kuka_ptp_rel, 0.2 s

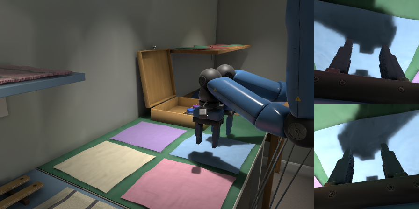R joints -40 -6 115 0 -109 -52, 322 -17 58, 0 0 -100, -100 -2 0, 50. L joints -20 -15 124 0 -109 -68, 319 126 60, 0 0 -100, 100 2 0, 50. Torso joints 671. Base. Camera 5 877 426, 55 -79 -27, -82 -57 -1

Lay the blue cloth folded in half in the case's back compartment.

R: PTP_REL {A1 0.02, A2 -0.02, A3 -0.48, A4 0.01, A5 0.48, A6 -0.02}
L: PTP_REL {A1 0.03, A2 -0.03, A3 -0.47, A4 0.01, A5 0.49, A6 -0.03}
